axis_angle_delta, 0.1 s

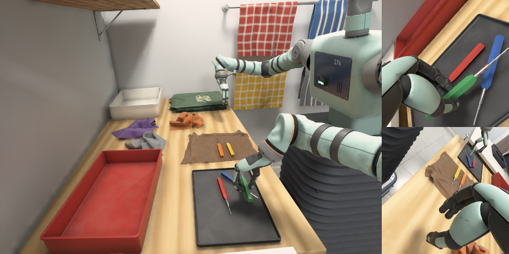R 395 -360 885, 0 0 -100, 8 100 0, 34, tips 13 16 104, 18 62 105, 3 62 105. L 454 232 834, 0 0 -100, -100 2 0, 11, tips 12 -27 104, 18 -50 106, 3 -52 105. Base. Camera 619 715 1258, -4 -90 -43, -100 6 -5

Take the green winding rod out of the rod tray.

right position: 0.0 0.0 0.0; gripper: 3.4; thumb: 0.0 0.0 0.0; index: 0.0 -0.1 0.0; middle: 0.0 0.0 0.0
left position: -0.6 -3.6 0.0; rotation: -0.72 0.34 -0.61 0.1; gripper: 0.0; thumb: 0.1 -1.4 -0.4; index: -0.1 1.1 -0.4; middle: 0.0 0.5 -0.2
base: 0.0 0.0 0.0
